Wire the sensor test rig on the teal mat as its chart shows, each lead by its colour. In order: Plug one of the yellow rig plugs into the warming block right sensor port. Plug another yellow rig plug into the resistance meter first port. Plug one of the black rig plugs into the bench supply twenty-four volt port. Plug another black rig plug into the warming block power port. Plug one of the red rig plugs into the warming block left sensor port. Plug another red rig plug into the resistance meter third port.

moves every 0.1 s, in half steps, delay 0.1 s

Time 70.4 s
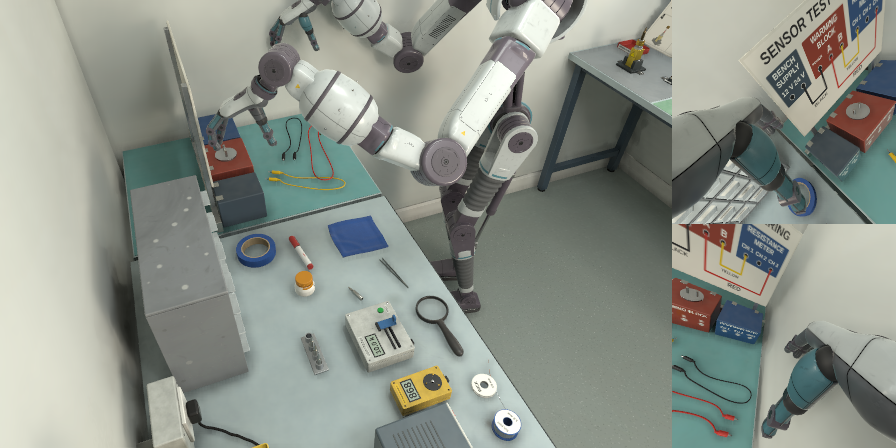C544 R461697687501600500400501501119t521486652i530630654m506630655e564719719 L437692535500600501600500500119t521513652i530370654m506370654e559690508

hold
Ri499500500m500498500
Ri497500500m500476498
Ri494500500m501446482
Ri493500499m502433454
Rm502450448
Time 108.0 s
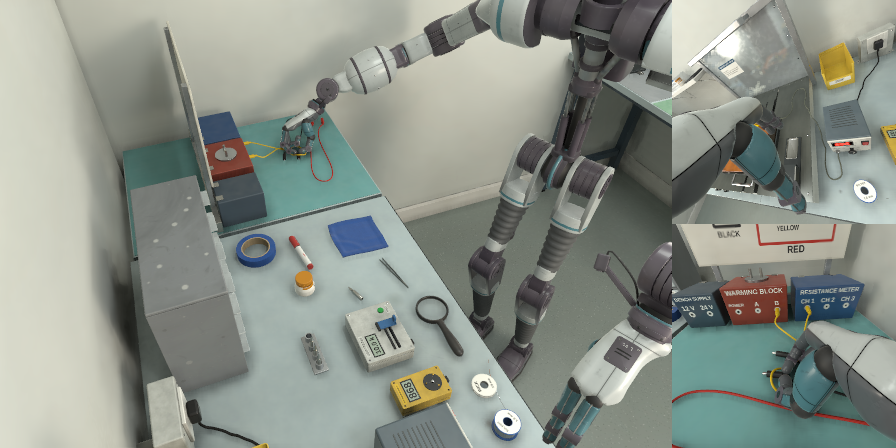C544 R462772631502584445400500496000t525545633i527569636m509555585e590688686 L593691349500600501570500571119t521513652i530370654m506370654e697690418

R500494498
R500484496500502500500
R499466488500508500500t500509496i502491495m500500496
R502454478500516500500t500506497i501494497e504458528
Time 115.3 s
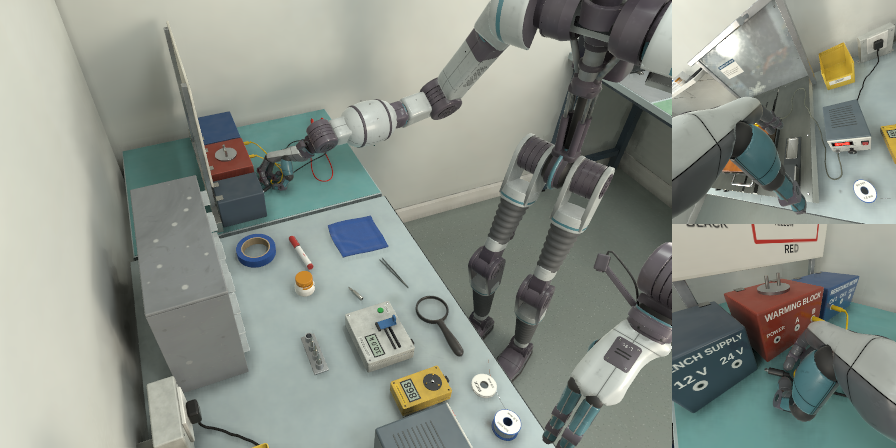C544 R442772584467584456420500560005t525540633i527577635m509555593e585724643 L593691349500600501570500571119t521513652i530370654m506370654e697690418

Rt499504500i500495500
Rt499503500i501495500
Rt499503500i501495500
Rt499503500i501495500
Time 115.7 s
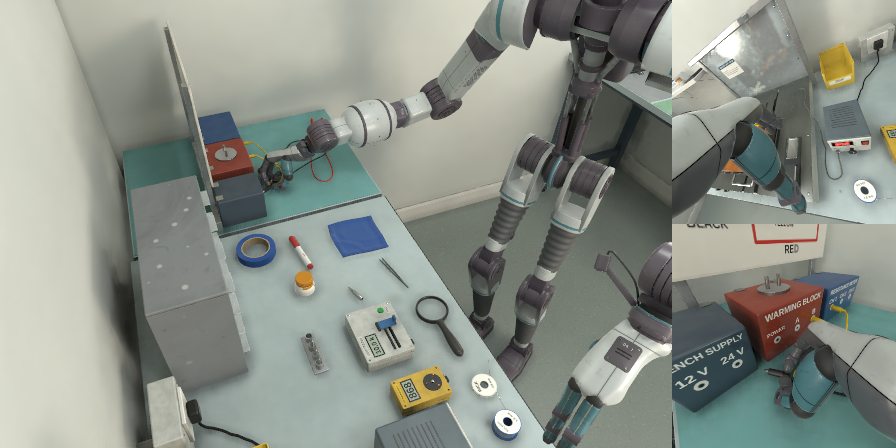C544 R442772584467584456420500560000t525544633i527570635m509554593e585724643 L593692349500600501570500571119t521513652i530370654m506370654e697690418

Rt499504500i500495500
Rt499503498i500497498m500500499
Rt500508496i501493495m500500496
Rt500511494i502489493
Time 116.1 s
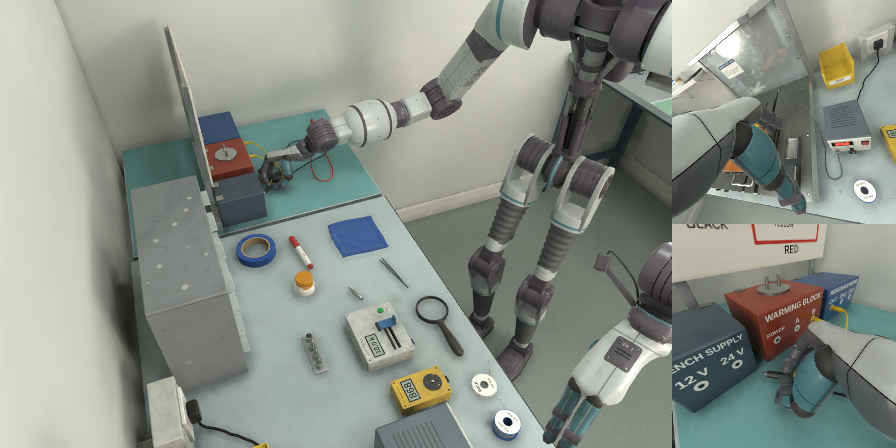C544 R442772584467584456420500560000t525544634i527568636m509555592e585724643 L593692349500600501570500571119t521513652i530370654m506370654e697690418

Ri502489494m500500496
Rm500500496
Rm500500496
Rm500500496
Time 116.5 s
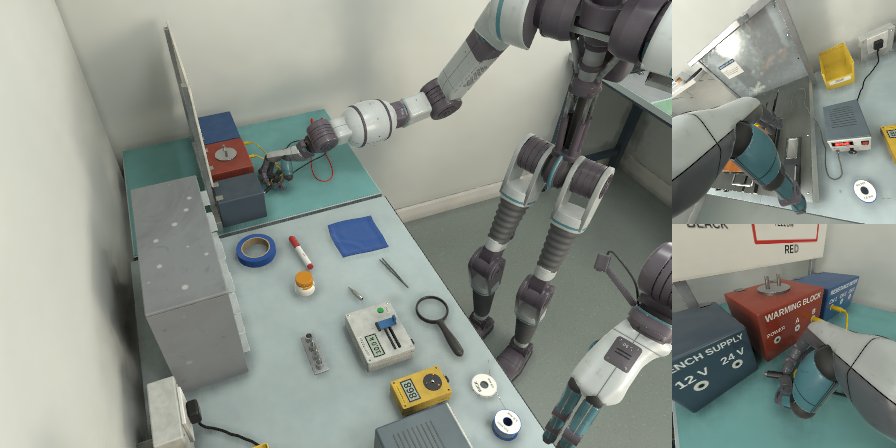C544 R442772584467584456420500560000t525544633i527568636m509555587e585724643 L593691349500600501570500571119t521513652i530370654m506370654e697690418

hold
R502498502m500500496
R504488500500502500500
R510478495500512500500t501510496i502491495m500500496
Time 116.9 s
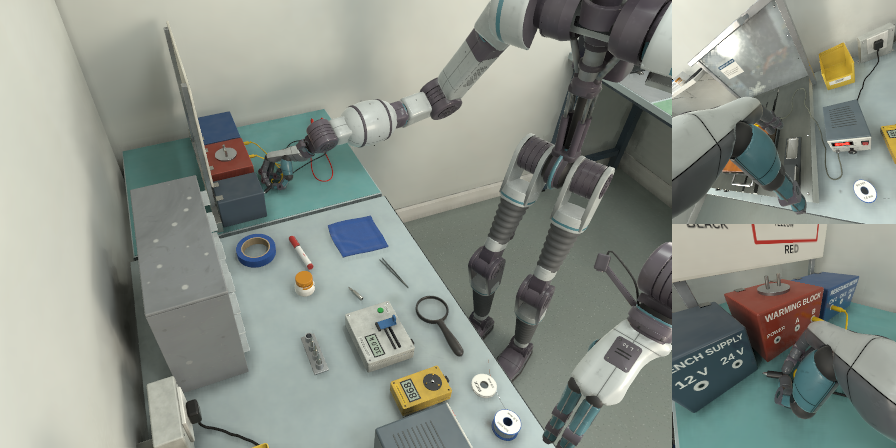C544 R442772585467584456420500561000t524544633i527568636m509555583e585724643 L592692349500600501570499571119t521513652i530370654m506370654e697691418

R517470487500522500500t500507497i501493496m500501497
R526470480500534500500i501494497
R528470474500542502500i501493496e527542410
R526476470500546500500t501508496i502492495
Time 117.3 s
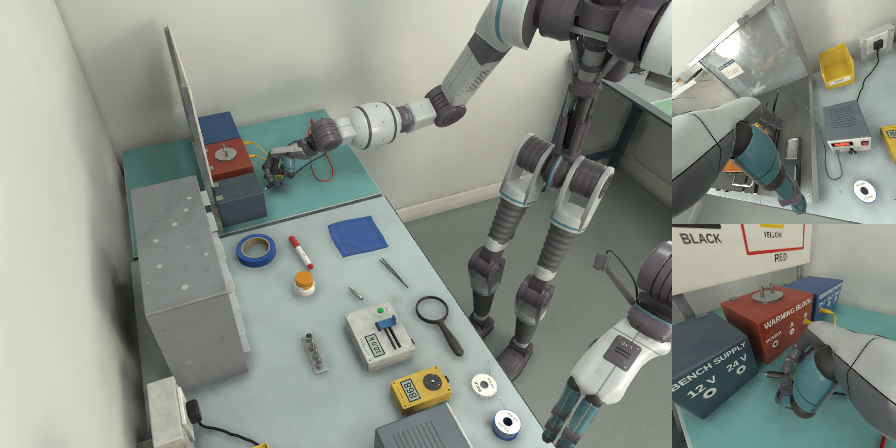C544 R446766582460583462432501574000t524544634i527568636m509556579e591731630 L593691350500600501570500571119t521513652i530370654m506370654e697690418

R523482468500546500500t501509496i502491495
R519490467500544500500t501510495i502490494
R513494467502542500500t501511495i502489494e494520399
R504496470502536500500e483510416
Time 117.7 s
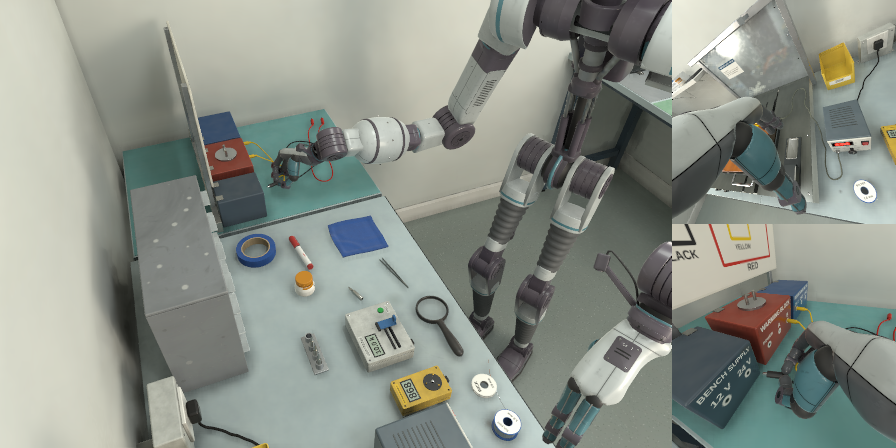C544 R450762576449583476458501591000t524544634i527568636m509556579e592737609 L592692349500600501570499571119t521513652i530370654m506370654e697690418

R498500474502528498500e472500448
R493500483500518498500e474496474
R491502491
R494504498t500508496i501491495m500500499
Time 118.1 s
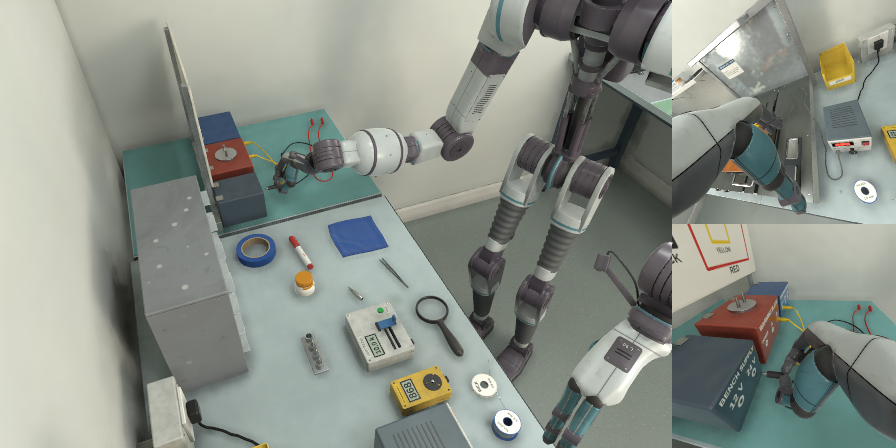C544 R449762572446583485475501597000t524545634i528568637m509556579e588737602 L592691349500600501570500571119t521513652i530370654m506370654e697690418

Rt500506498i501494497
hold
hold
Rt501506497
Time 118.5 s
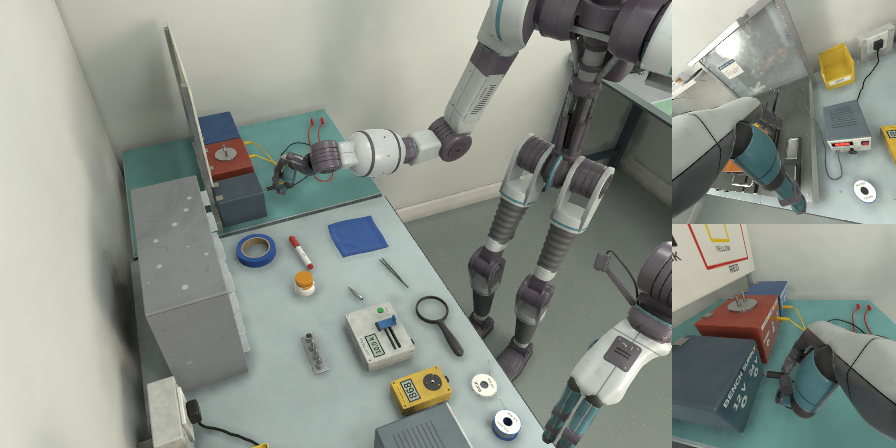C544 R448762572446583486475500597000t524545634i527569637m509556578e587737601 L593691349500600501570500571119t521513652i530370654m506370654e697690418

hold
hold
hold
hold
R494500500500500504500
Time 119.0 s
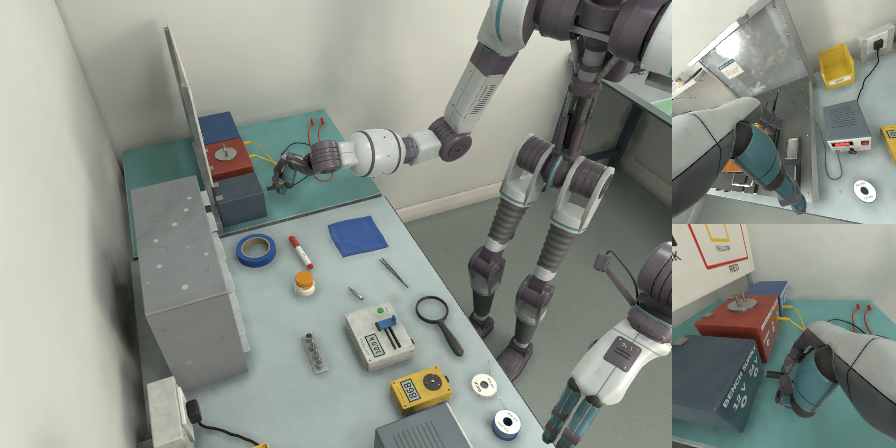C544 R448762572446583486475500597000t524545634i528569637m509556578e587737601 L592691349500600501570500571119t521513652i530370654m506370654e697690418

R490500497
R488500497500500504500
R488500495
R492502497
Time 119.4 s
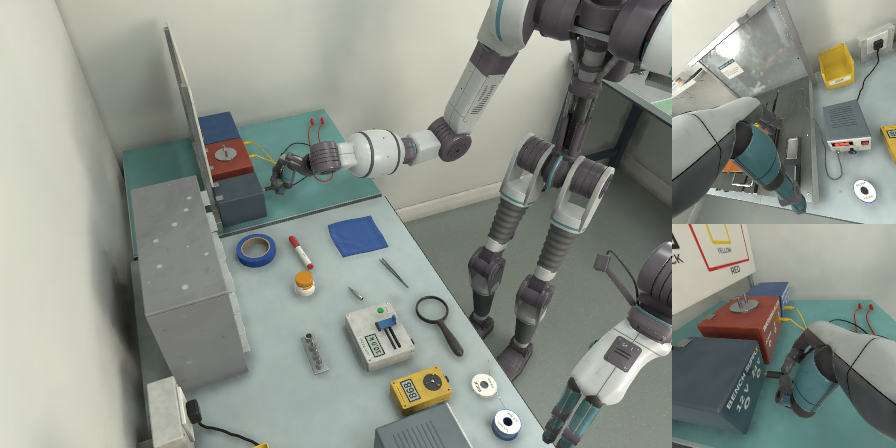C544 R446762571444582485475500597000t524545634i528569637m509556578e586736601 L592691349500600501570500571119t521513652i530370654m506370654e697690418

R494500498
R494500498
R494500498
hold
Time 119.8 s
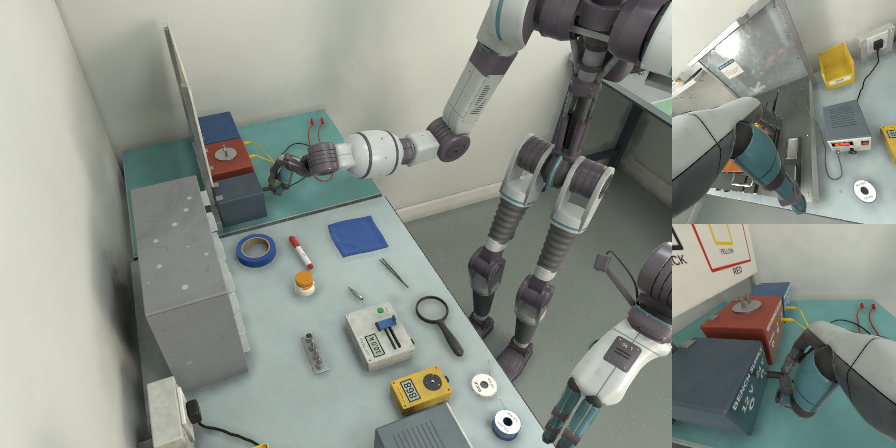C544 R445762571444582485475500597000t524545634i528569637m509556578e585736600 L593691349500600501570500571119t521513652i530370654m506370654e697690418

R496500500t501507497i501492496
Rt501508496i501491495
Rt501509496
Rt501510495i502489494
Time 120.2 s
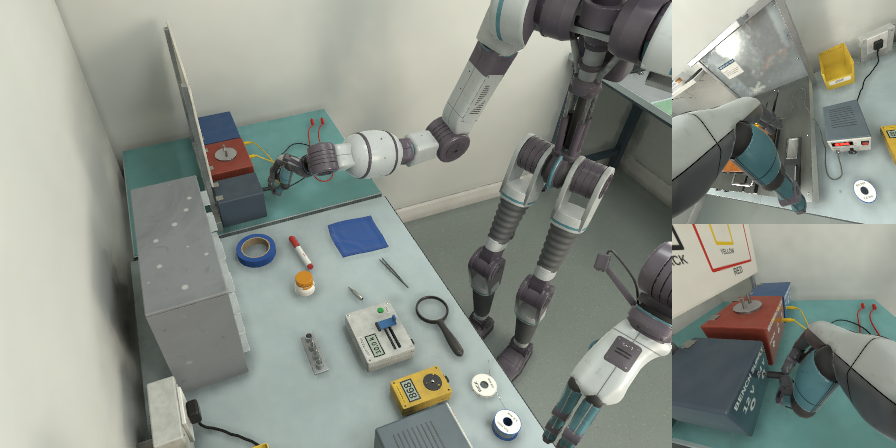C544 R445762571444582485475500597000t524545634i527569637m509556578e585736600 L593691349500600501570500571119t521513652i530370654m506370654e697690418

Rt502511495
Rt502511494i503488493
hold
Rt502513493i503486492m500500501
R498500498498500506500t502517490i502482488
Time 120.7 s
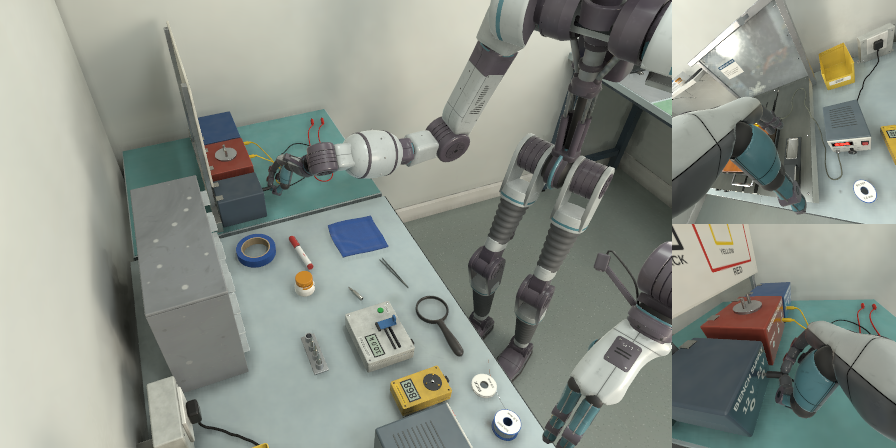C544 R445762571444582486475500597000t524545634i531569637m509556578e585736600 L593691350500600501570500571119t521513652i530370654m506370654e697690418

R498502496497500512500t502518490i500481488
R496504494497498518500
R496506498494500520500t505519489
R494506498494500520500
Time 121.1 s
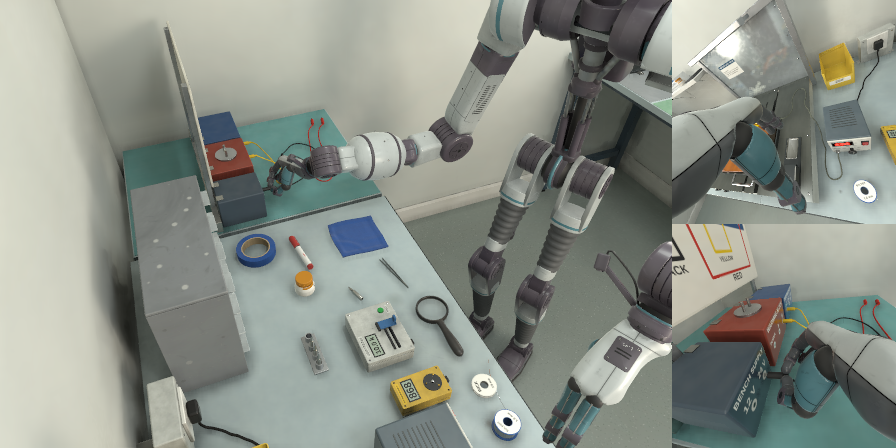C544 R444763571436575483475500597000t521545634i528568637m509556579e589737601 L593692349500600501570500571119t521513652i530370654m506370654e697690418

R492504495495500518500e513502511
R491502493497500512500
R487500493
R483498491
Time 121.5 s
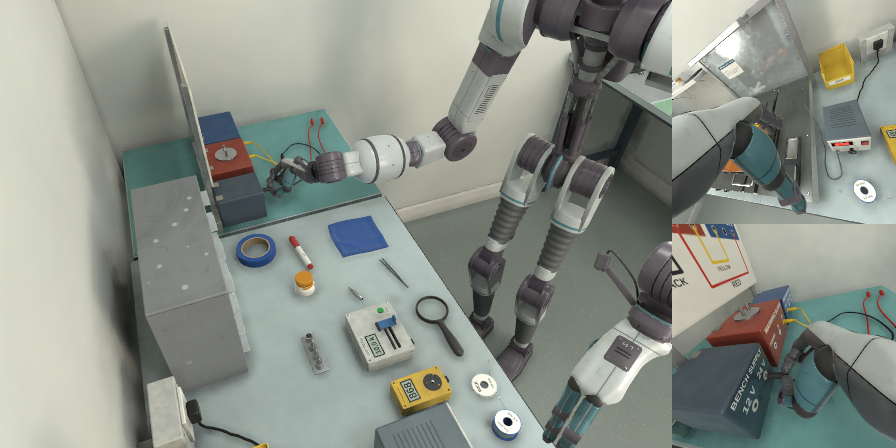C544 R443763571430569482475500597000t521545634i528569637m509556579e591738603 L593691350500600501570500571119t521513652i530370654m506370654e697690418

R481496490
R483498489
R485500487
R494502494
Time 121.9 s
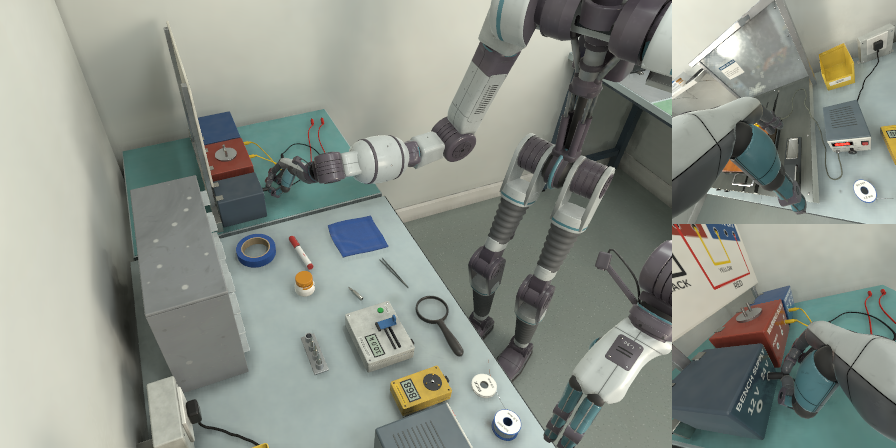C544 R442763570429569482475500597000t521546634i528569636m509556579e590737602 L593691350500600501570500571119t521513652i530370654m506370654e697690418

R496500500
R500500502
R502500502
hold
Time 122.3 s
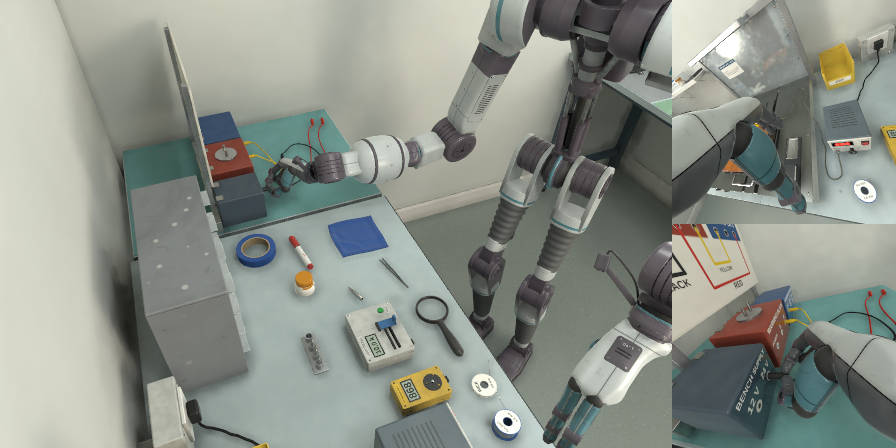C544 R442763570430569482475500597000t521545634i528568637m509556579e591737602 L593691349500600501570500571119t521513652i530370654m506370654e697690418

Rt504515492i502484491m500500499
Rt504511494i502488493m500500498
Rt503509495i501490494m500500499
Rt503510495i500489494
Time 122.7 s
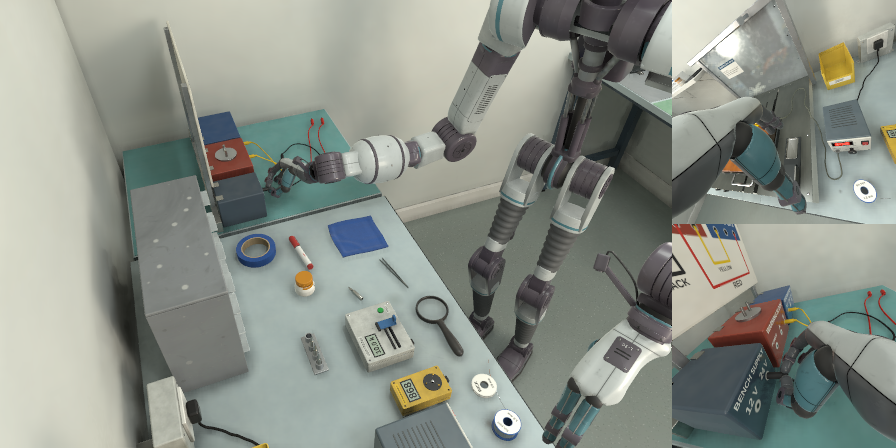C544 R443763570430569482475500597000t523545634i529568637m509556578e591737602 L592692349500600501570500571119t521513652i530370654m506370654e697690418

Rt502507496i499493495m500499504
Rt502501498i499501498m500498509
Rt502497499i499507499m500499508
Rt502496499i499508499m500499510
